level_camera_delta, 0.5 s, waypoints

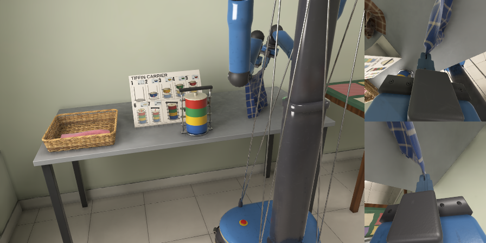R 503 465 1817, -16 96 23, -80 -26 54, 2. L 358 465 1599, -8 97 23, 82 19 -55, 2. Base. Camera 715, -2 42 91, 100 4 0

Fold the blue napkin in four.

R438551540502500503499 L439551543486497507503 B500500500
